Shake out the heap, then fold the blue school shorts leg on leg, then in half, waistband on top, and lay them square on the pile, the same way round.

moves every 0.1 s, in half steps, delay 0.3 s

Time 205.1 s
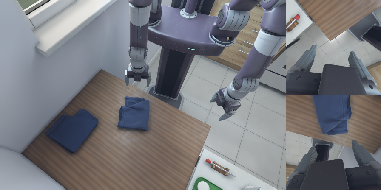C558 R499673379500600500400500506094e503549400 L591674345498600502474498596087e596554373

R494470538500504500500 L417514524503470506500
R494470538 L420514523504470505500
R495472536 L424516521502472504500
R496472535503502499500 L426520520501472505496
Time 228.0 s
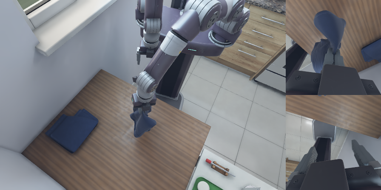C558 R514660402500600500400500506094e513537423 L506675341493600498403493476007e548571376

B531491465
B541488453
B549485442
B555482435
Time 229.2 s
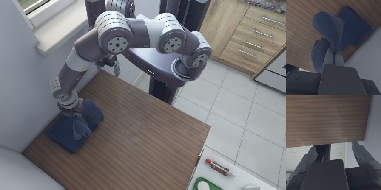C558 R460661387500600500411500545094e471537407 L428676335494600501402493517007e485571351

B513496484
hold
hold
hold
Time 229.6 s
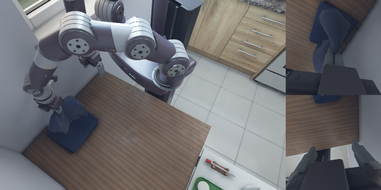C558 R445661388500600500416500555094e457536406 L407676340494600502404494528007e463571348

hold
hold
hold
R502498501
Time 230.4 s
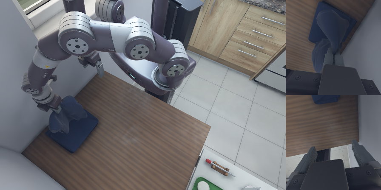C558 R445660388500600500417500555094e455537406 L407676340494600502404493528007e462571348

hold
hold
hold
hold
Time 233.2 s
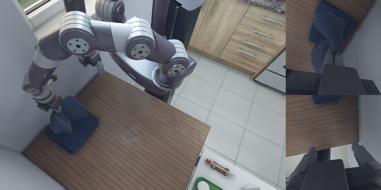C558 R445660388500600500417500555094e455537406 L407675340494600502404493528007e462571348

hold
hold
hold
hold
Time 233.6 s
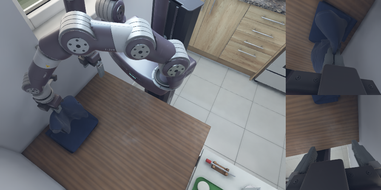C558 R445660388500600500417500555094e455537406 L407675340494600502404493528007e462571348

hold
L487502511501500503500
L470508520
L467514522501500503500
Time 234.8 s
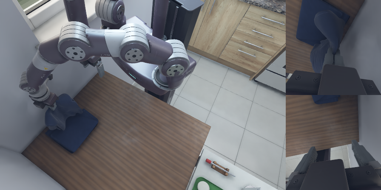C558 R445660388500600500417500555094e456537406 L396683347489599504405488528007e456582351

L503528499501500505500
L506530497
L509530496500502507500
L512530495502502508500
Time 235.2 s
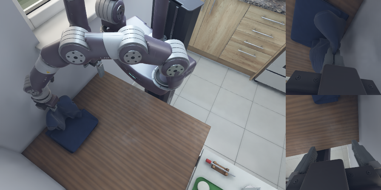C558 R445660388500600500417500555094e455537406 L395688347487599504405486527007e456585351

L513528494504502509500
L518528492503504511500
L521528487504506514500
L527528485505508515500
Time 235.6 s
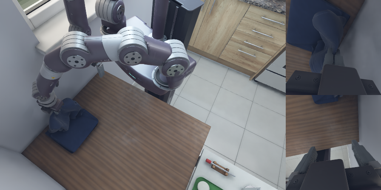C558 R445660388500600500417500555094e455537406 L397695346482598506406481528007e455588350

L527526485504508516500
L528526484504508516500
L528526484506508517500
L527526485508508518500
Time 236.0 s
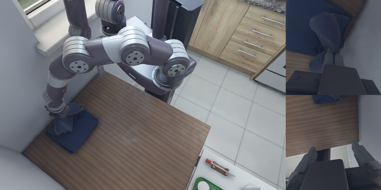C558 R445660388500600500417500555094e455537406 L401701344473596510409471531007e457590347

L527526485508508518500
L530528485507510520500
L530528485509510521500
L530526485510510522500
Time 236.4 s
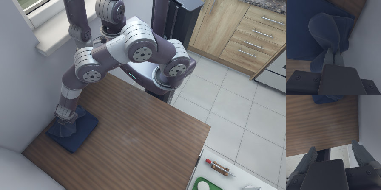C558 R445660388500600500417500555094e455537406 L407707340462591516415459534007e465596343

L530526485510510522500
L529524486510508519500
L526522487508506518500
L523518488509506517500
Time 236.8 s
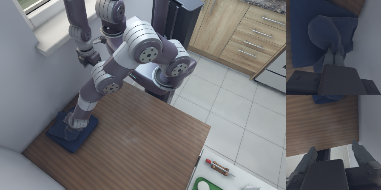C558 R445660388500600500417500555094e455537406 L412713337450583524425445536007e476607339

L523518488509504517500
L522518490508504514500e516530479
Re501502503 L519516490506504513500e508526477
Re498500499 L518514489506502513500e509528480
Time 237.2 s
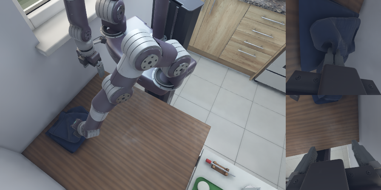C558 R445660388500600500417500555094e455537406 L418718334441573533436432535007e485618334

L517512491506502513500
L518512492507502511500
L516510493506500510500
L509504496503500506500
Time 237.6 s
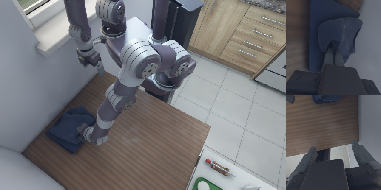C558 R445660388500600500417500555094e455537406 L421722332435566538443425533007e488624330

hold
L502500501
hold
hold
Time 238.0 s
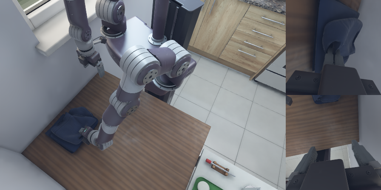C558 R445660388500600500417500555094e455537406 L423723331432561540447421531007e490627328

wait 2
L509498496
L515498490
L519498488501500503500
L519498488
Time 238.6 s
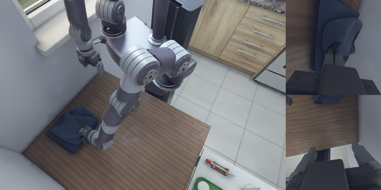C558 R445660388500600500417500555094e455537406 L423723331432562540447421531007e490627328

L520498489
L518496489502500501500
L518498489
L518498489
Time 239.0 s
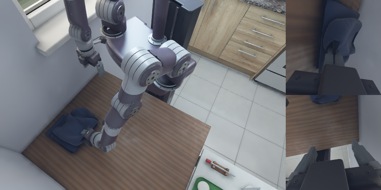C558 R445660388500600500417500555094e455537406 L427723328431561540448420531007e492627327

L519498488501500503500
L518496489
L518498489
L518498489
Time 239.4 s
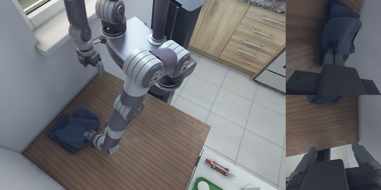C558 R445660388500600500417500555094e455537406 L431723326431560540448420530007e494627325

hold
hold
L502498501
hold
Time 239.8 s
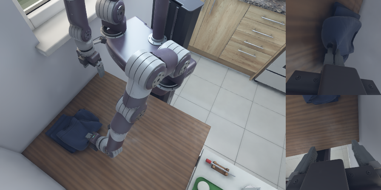C558 R445660388500600500417500555094e455537406 L434723323430559541449419530007e496627322

hold
L506498497
L513496494
L517496491498500499500
L515496490
L515498490498500499500
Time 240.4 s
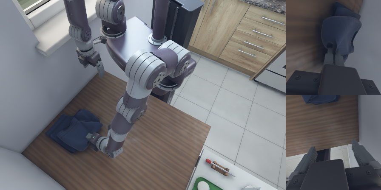C558 R445660388500600500417500555094e455537406 L435723323430559541449419530007e496627322

L517498491499500497500
L517498491
L514496492498500499500
L509498496
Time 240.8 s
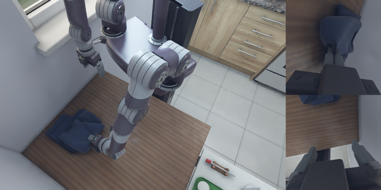C558 R445660388500600500417500555094e455537406 L438722321431560540448420530007e498626321

hold
L502498501
hold
hold
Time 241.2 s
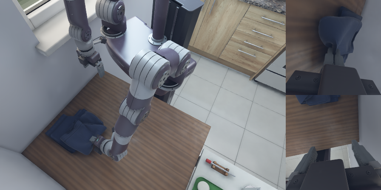C558 R445660388500600500417500555094e455537406 L440722319432561540447421531007e499625320

L494498506
L487498511502500501500
L485500514
L485500514501500503500
L483498513
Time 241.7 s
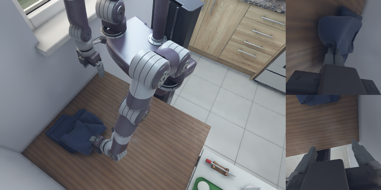C558 R445660388500600500417500555094e455537406 L439722320432561540447421531007e499625320

L483498513501500503500
L485498514
L485498514502500504500
L485500514
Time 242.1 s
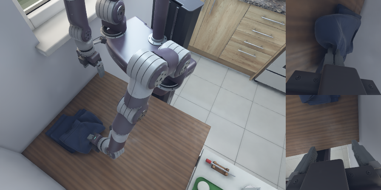C558 R445660388500600500417500555094e455537406 L436722322431560540448420530007e496626322

L485500514
L483498513
L482500515501500503500
L484502516
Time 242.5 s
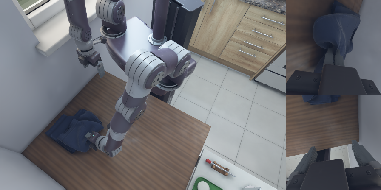C558 R445660388500600500417500555094e455537406 L433723325430559541449419529007e495627323

L484502516
L482500515
L482500515
L484502516501500503500e485504503
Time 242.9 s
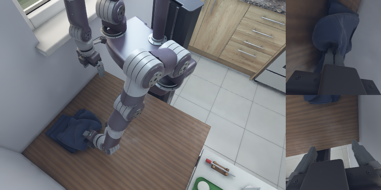C558 R445660388500600500417500555094e455537406 L429723327430558541449419529007e493628325

L484502516e483504502
L484502516e483504502
Re499500502 L484502516e485504503
hold
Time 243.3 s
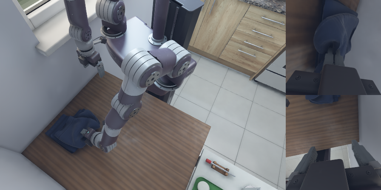C558 R445660388500600500417500555094e455537406 L426723330429558541450418529007e491628326

L496502507
hold
hold
hold
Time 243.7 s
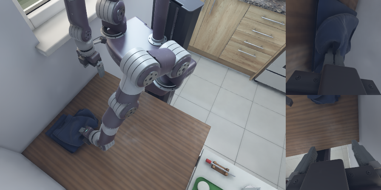C558 R445660388500600500417500555094e456537406 L423723331429557541450418529007e488628327

L494500506
L490500510
L486500513
L486498513
L486498513
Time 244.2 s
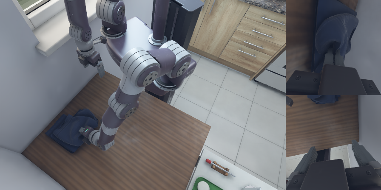C558 R445660388500600500417500555094e456537406 L423723331429557541450418529007e488628327

L486498513
L487498511
L487498511
L487498511
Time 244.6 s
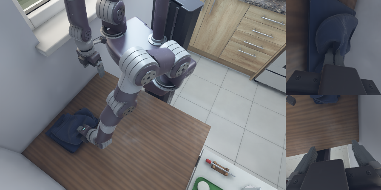C558 R445660388500600500417500555094e456537406 L420723333429557541450418529007e487628328

L488496509
L498498503
L506498497
L512500495
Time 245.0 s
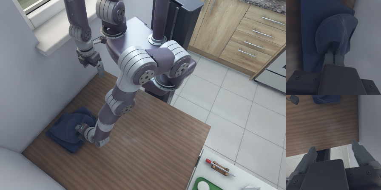C558 R445660388500600500417500555094e456537406 L417722335429558541450418529007e485628330

L515500495
L515500495
L515500495499502497500
L516500493
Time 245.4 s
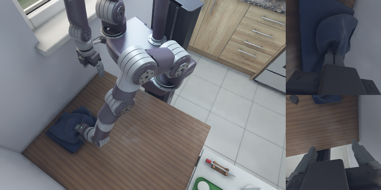C558 R445660388500600500417500555094e456537406 L417722335429557541450418529007e485628329

L514500492
L513500494
L513500494
hold
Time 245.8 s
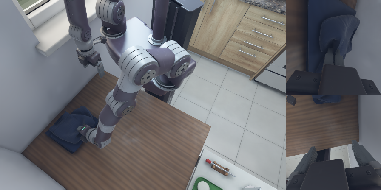C558 R445660388500600500417500555094e456537406 L420723333430558541449419529007e486627328

hold
L502498501
hold
hold
